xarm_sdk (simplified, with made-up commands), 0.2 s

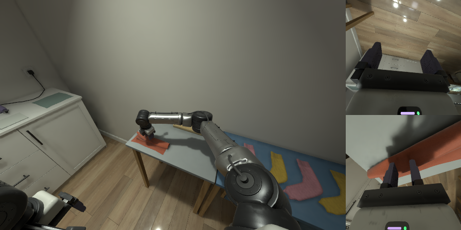R 506 -536 855, -2 -14 -99, -91 40 -4, 30. L 447 -37 1079, 0 0 -100, 0 100 0, 94. Base. Camera 187 -82 1445, 25 -75 -61, -95 -32 0
right.set_servo_cartesian([505.9, -535.9, 854.6, -177.6, -7.7, -114.2])
right.set_gripper_position(272)
left.set_servo_cartesian([447.3, -36.7, 1079.0, -180.0, 0.0, -179.9])
left.set_gripper_position(850)
base.move(0.0, 0.0, 0.0)

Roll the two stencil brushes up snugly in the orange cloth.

right.set_servo_cartesian([493.8, -543.9, 852.4, -177.4, -9.2, -114.3])
left.set_servo_cartesian([447.5, -36.8, 1079.0, -180.0, 0.0, -179.9])
base.move(-0.1, 0.0, 0.0)
